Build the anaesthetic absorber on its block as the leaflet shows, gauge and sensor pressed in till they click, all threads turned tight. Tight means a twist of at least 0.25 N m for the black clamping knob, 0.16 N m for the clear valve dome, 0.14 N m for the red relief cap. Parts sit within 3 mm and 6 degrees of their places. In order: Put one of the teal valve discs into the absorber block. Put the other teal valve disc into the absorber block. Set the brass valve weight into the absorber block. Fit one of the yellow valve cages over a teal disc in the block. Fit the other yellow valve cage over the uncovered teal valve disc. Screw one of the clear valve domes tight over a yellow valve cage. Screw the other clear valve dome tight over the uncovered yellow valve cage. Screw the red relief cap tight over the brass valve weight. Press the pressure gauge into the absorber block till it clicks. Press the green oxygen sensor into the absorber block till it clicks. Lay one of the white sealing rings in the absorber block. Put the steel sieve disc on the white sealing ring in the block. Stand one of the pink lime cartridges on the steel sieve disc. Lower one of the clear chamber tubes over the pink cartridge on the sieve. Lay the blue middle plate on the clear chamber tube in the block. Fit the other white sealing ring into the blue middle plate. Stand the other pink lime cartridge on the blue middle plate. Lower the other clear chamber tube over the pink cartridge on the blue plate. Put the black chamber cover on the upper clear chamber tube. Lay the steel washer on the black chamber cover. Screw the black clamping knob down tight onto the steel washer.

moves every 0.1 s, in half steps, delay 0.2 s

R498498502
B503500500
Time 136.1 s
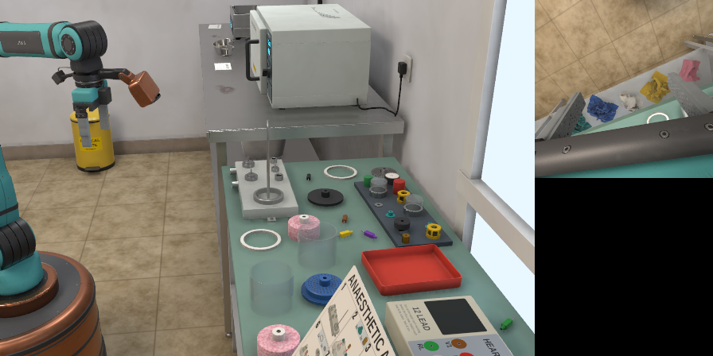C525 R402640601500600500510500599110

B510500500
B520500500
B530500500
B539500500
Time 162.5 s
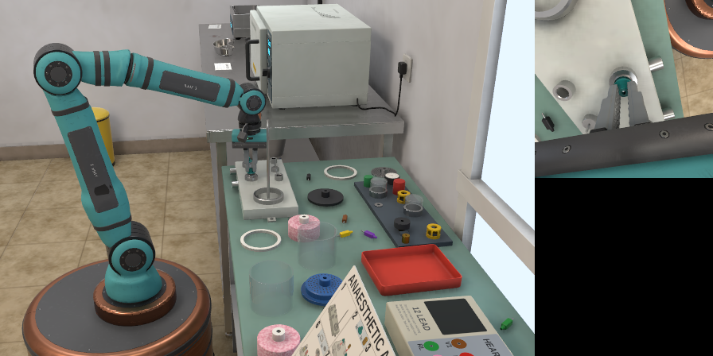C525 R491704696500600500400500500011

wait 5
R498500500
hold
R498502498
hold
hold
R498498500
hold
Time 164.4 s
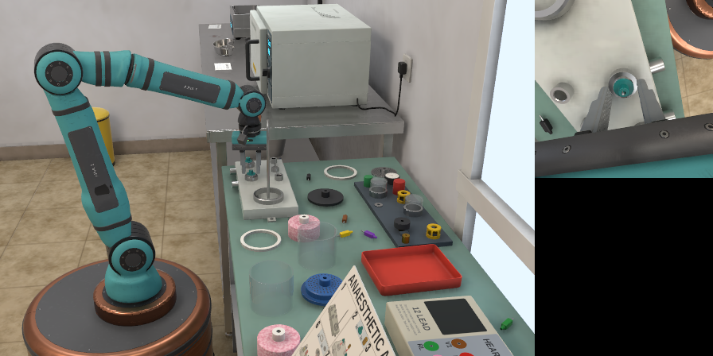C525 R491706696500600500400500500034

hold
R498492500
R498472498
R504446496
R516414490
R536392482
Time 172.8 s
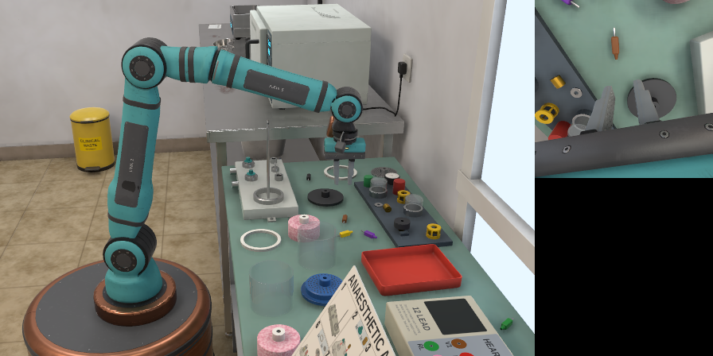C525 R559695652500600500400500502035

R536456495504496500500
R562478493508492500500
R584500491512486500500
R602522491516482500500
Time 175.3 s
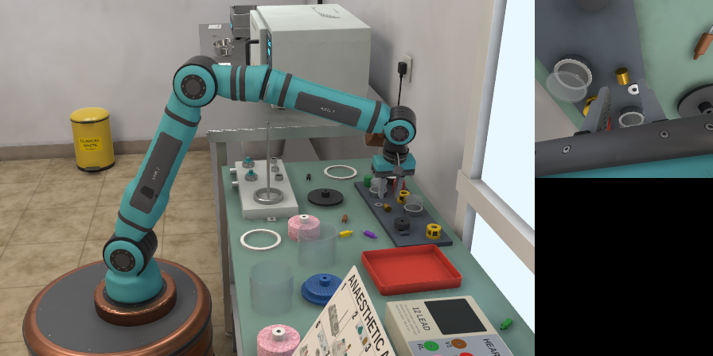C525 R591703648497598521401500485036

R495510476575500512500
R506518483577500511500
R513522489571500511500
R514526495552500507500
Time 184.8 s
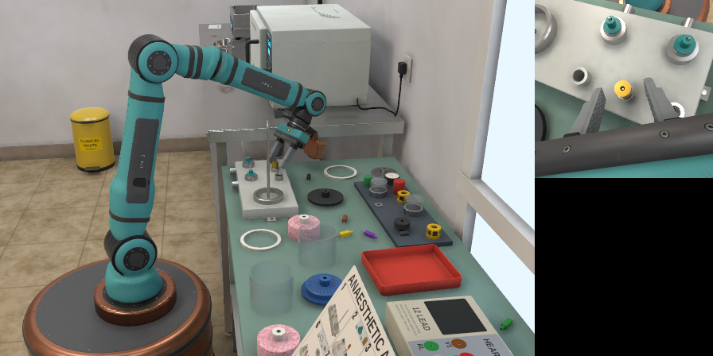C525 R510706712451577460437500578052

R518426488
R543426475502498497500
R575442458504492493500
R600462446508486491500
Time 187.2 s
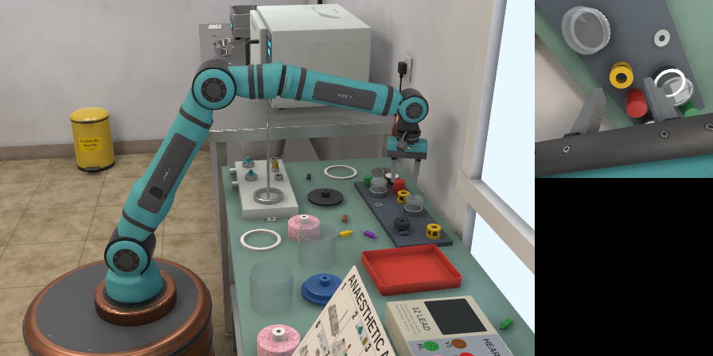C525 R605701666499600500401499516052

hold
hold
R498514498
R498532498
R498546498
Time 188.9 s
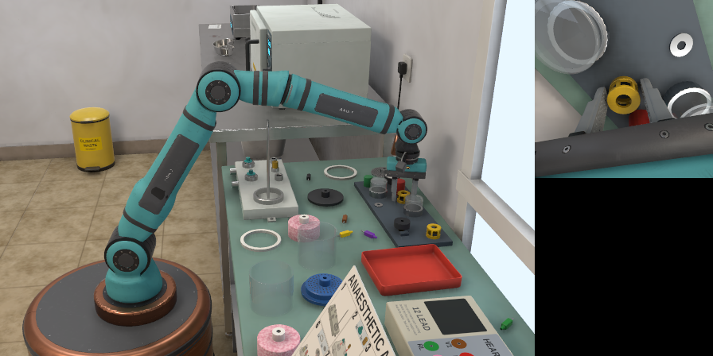C525 R606716666500600500401500516043

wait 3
R496476499
R491452495
R469424485
R441412473500502500500
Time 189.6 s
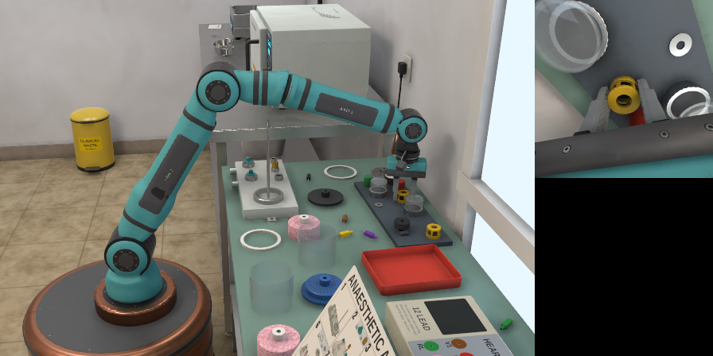C525 R606714666500600500401500516036

R405416475500508500500
R376428488500514500500
R361448517500522500500
R356462544500526500500
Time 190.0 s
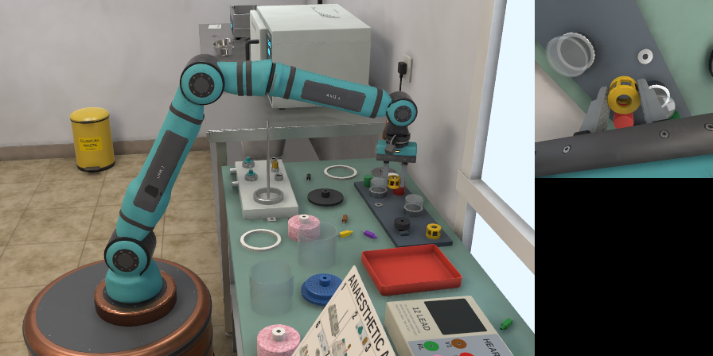C525 R594700662500600500402500519036

R360474567500530500500
R363480579501530502500
R365484588501532502500
R366488591501532502500
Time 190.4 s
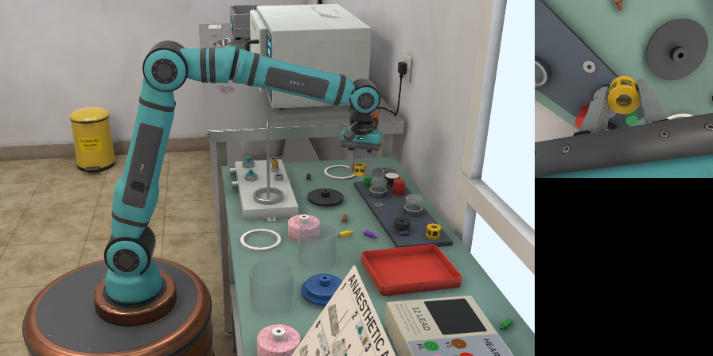C525 R569694670500600500406501534036

R365488590500530500500
R365490588502530499500
R363490584502530499500
R363492583501532502500
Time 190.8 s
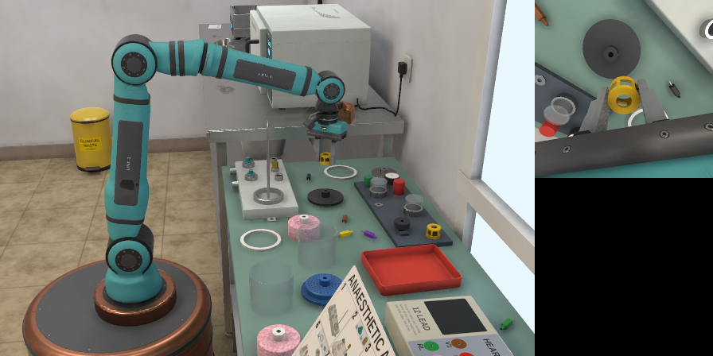C525 R546692686500600499414500552036

R361492581501530502500
R362492580501530502500
R362492582503528500500
R365496581501526501500
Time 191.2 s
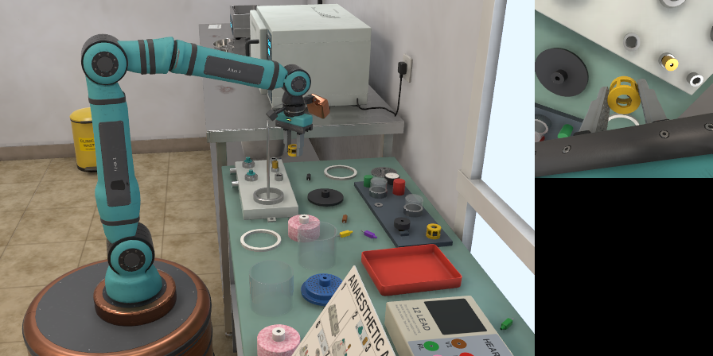C525 R522691701500600499426500567036

R374504576501518501500
R388514569501512501500
R413530555
R438542542
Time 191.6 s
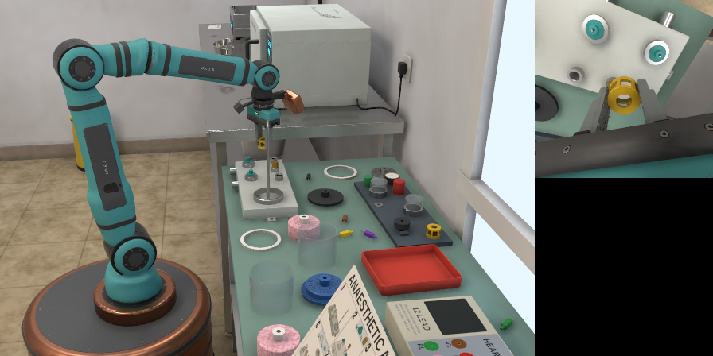C525 R498691715500600499436500577036

R464546525
R483538512
R493522502
hold
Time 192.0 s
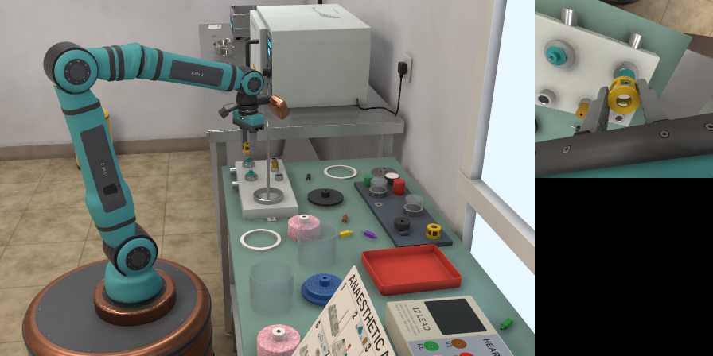C525 R488699722500600500438500578036

hold
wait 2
R499502502
R497508500
R497512500
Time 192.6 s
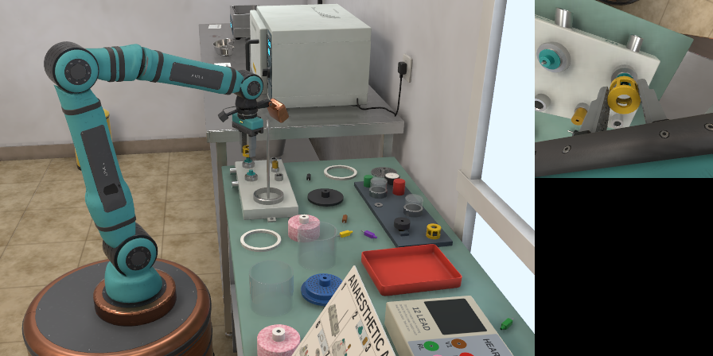C525 R488701722500600500438500578036

R498512499
R500510500
R498510499
R498510499
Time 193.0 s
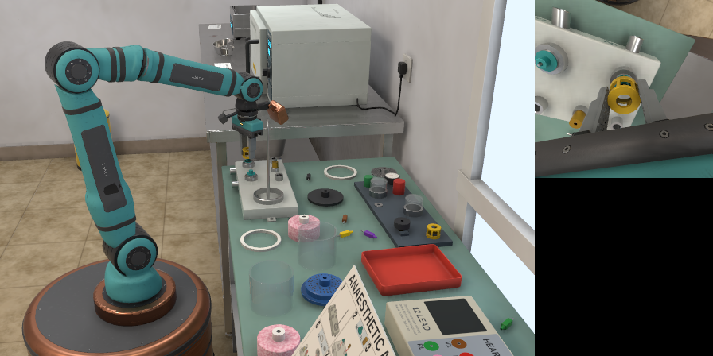C525 R488703722500600500438500578036

R498510499
R498512499
R498512499
R497512500
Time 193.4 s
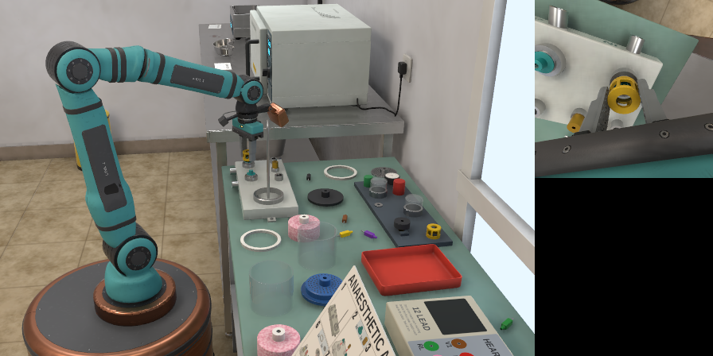C525 R488705722500600500438500578036

R497510500
hold
R498502499
hold
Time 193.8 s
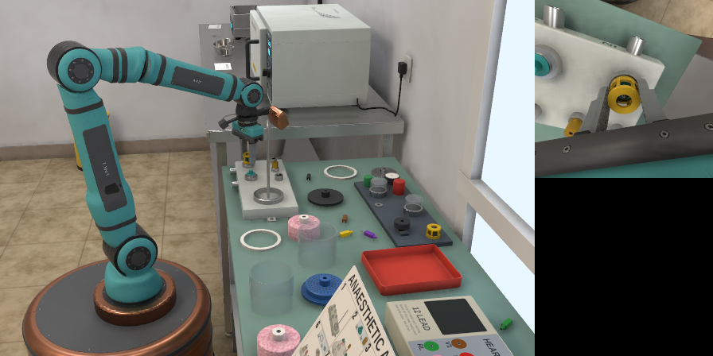C525 R488707722500600500438500578036

hold
R498498499500502500513
hold
hold
hold
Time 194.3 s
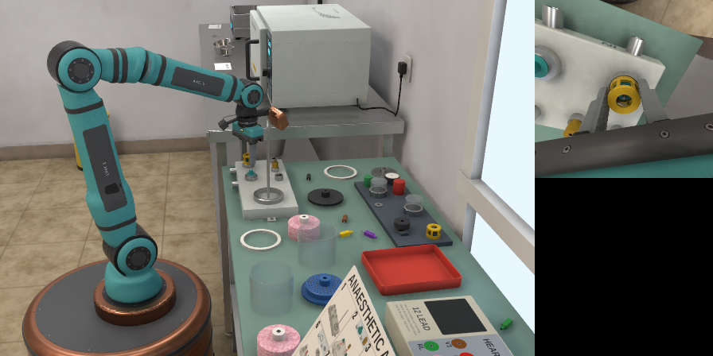C525 R488708722500600500438500578037

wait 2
R498488499
R498470499
R502446497
R509430492
R527426475
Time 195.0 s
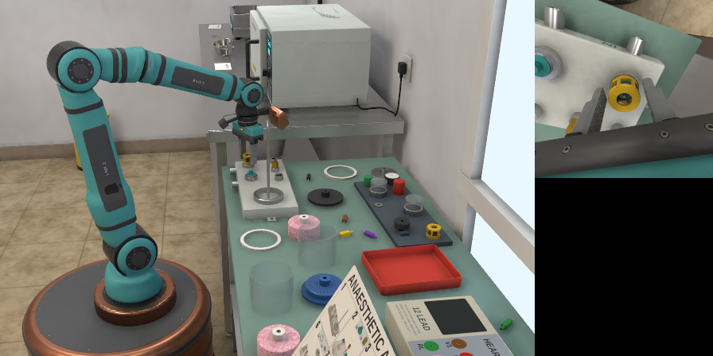C525 R488706722499600500438500579049

R554434451498498499500
R581452429498494499500
R602470413500490500500
R613484404500484500500
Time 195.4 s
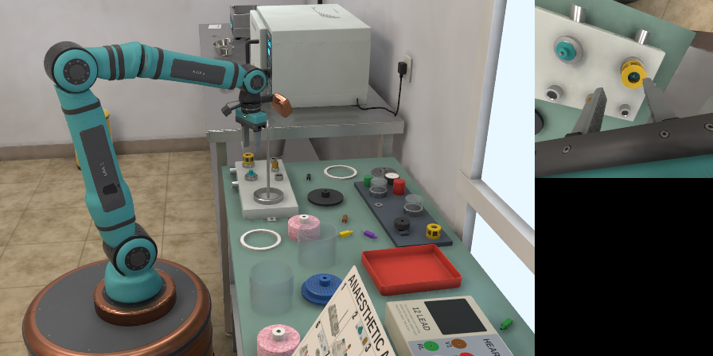C525 R492694718500600500438500578049

R619490398500478500500
R618494396498474499500
R619496395499472499500
R619498395499470499500
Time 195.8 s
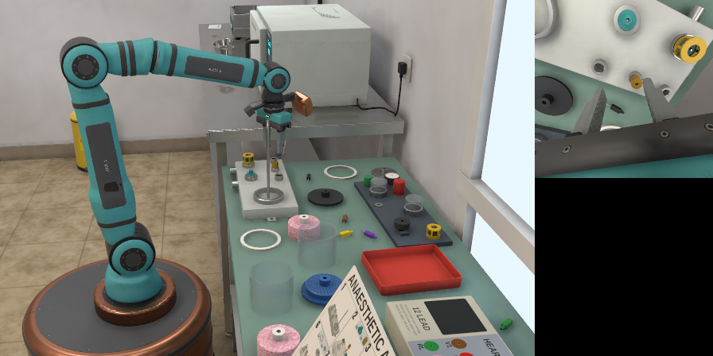C525 R512690702499600501431499573049

R619500396499470499500
R620500397499470498500
R620500396499470498500
R620502395497470499500
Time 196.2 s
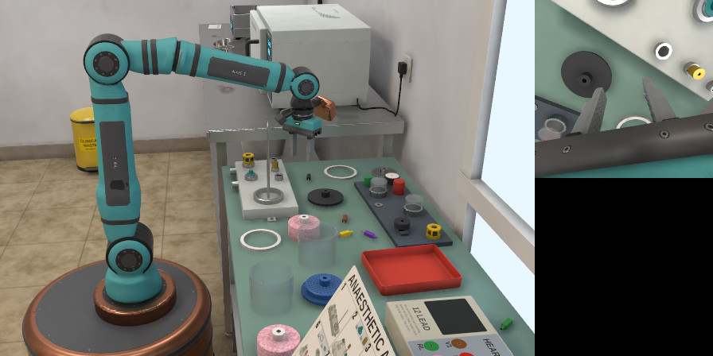C525 R530689686499600501421499561049

R620504397497472499500
R619504397497472499500
R619504397499472498500
R619506398499470498500
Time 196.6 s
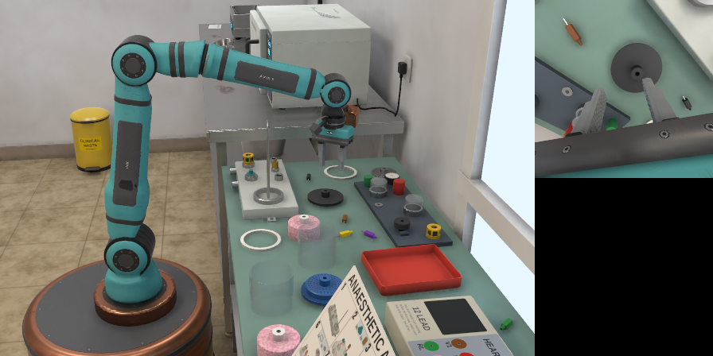C525 R554690666499600500410499544049

R619506398499470498500
R618508399499470498500
R617508399499472498500
R616510399498474500500
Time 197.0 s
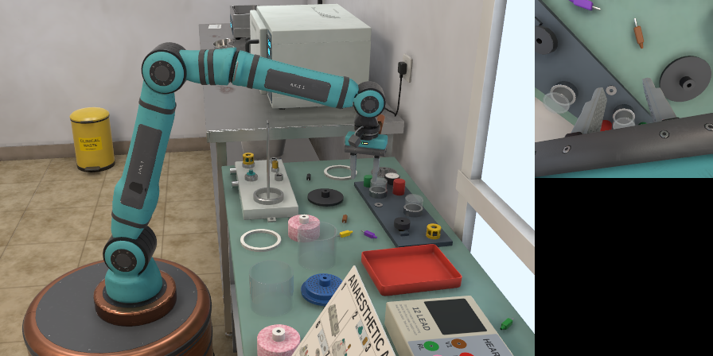C525 R573691650500600501404500529049

R616510399498478500500
R610516405498482500500
R601522415500488498500
R582530429500492498500
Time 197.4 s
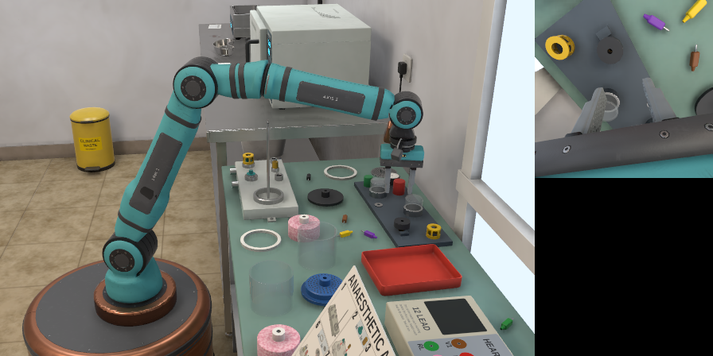C525 R597693630499600500401499511049

R565538446
R542542464
R523538481
R510528492
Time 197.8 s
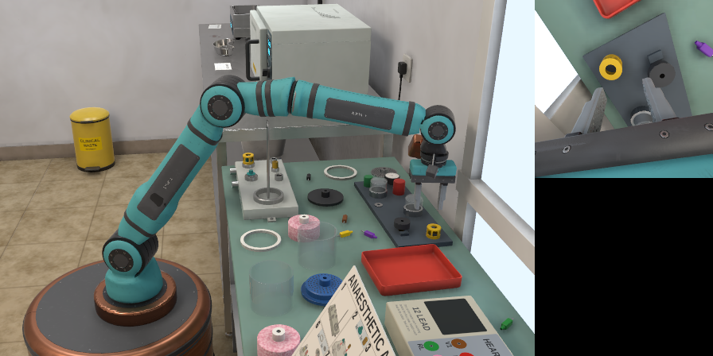C525 R613698616500600501400500505049

hold
hold
hold
R498498502
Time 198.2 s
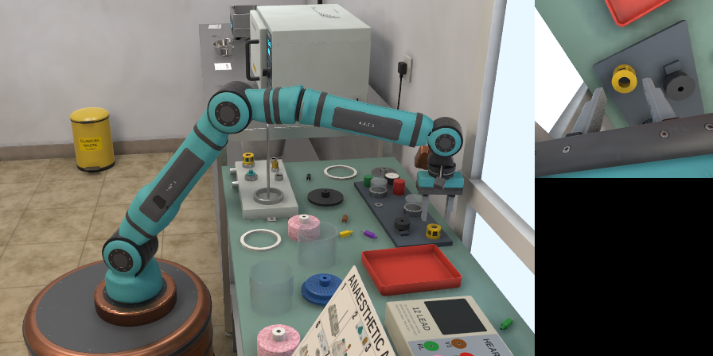C525 R616704613500600501400500505049

hold
hold
hold
R498496504
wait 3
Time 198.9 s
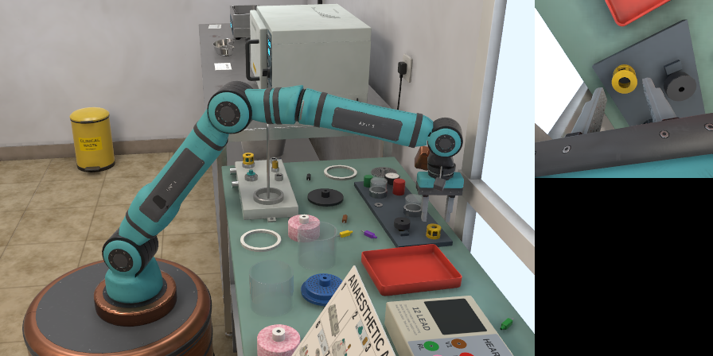C525 R616704613500600500400500505049

hold
R496514500
R496532500
R496546500
R498548502
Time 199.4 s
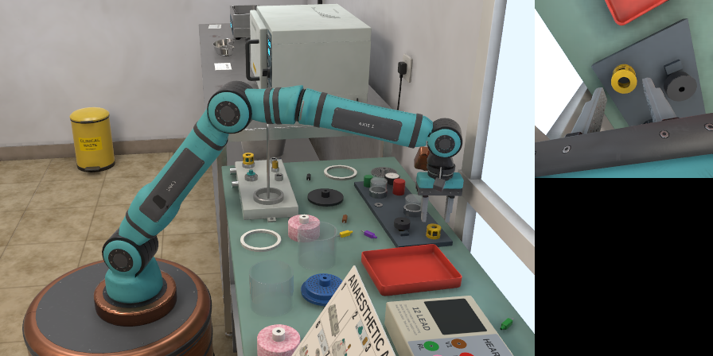C525 R616706614500600500400500505049

R498540502
R498530502
R498516500
R498506500
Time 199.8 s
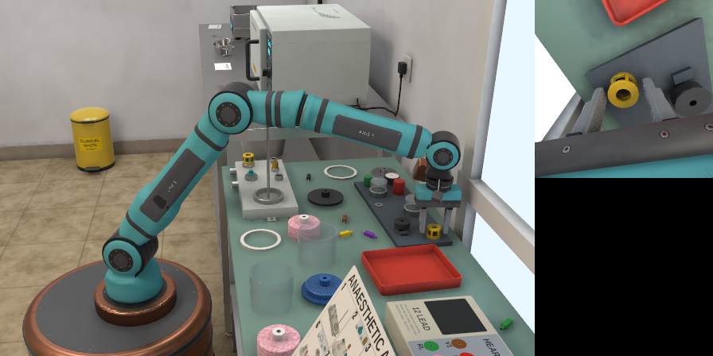C525 R616713614500600500400500505049

hold
R498498502
hold
R498496502498500500485
hold
